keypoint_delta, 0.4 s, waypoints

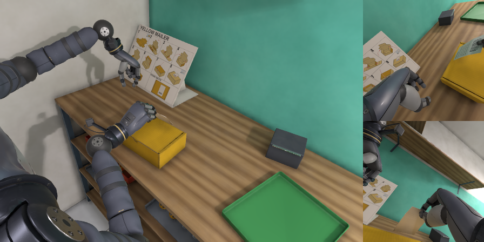R -73 509 701, 58 43 70, 38 -90 24, 0, tips 15 45 122, 17 52 125, 6 45 62, -10 43 56, -22 42 51. L -185 512 893, -10 97 -23, -92 -18 -35, 13, tips 15 -27 125, 15 -66 126, 6 -44 74, -10 -41 66, -22 -39 60. Base. Camera 1501, 4 61 79, 100 -6 0

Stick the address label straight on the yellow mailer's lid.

R500504503500500498502500497t508532481i510459471m500500500r500500500l500500500 L500500500496498498504500501t500500500i500500500m500500500r500500500l500500500 B500500500
